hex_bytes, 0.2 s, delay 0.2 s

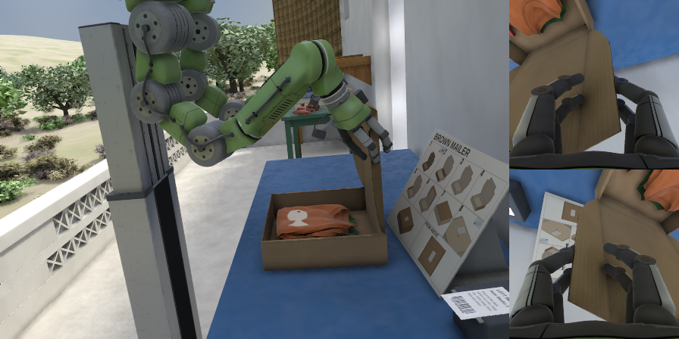R 239 249 951, 50 85 18, -34 0 94, 31, tips 18 -25 147, 18 21 146, -18 22 147, -18 -22 147. L 283 249 1352, 45 85 -28, 53 0 85, 31, tips 18 24 147, 18 -22 146, -18 -23 146, -18 22 146. Base. Camera 544, -3 26 96, 99 12 0

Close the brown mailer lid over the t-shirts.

81D8247EF8B5808927C5D8008008008008008008008008008008008008167DA7F37467F06DDC48800800800800800800800800800800800800800800800
